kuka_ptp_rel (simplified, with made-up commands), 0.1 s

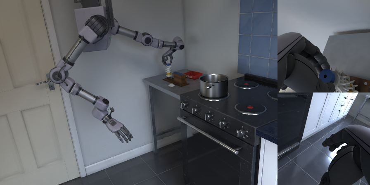R joints -52 6 103 113 24 -65, 116 -285 757, 31 9 -95, 66 -74 15, 96, tips 15 -12 123, 26 105 124, 5 106 125, -16 106 122, -40 102 103. L joints 57 15 21 -14 -109 142, 518 506 1003, 0 0 -100, 93 -37 0, 23, tips 14 -24 124, 22 -63 125, 5 -62 125, -12 -43 56, -28 -40 51. Torso joints 598. Camera 246 -1554 1476, -1 94 -33, 99 -3 -10

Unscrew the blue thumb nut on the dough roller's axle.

L: PTP_REL {A1 -0.96, A2 -0.05, A3 1.79, A4 -0.31, A5 -0.50, A6 -1.04}
L: GRIP(23.9)
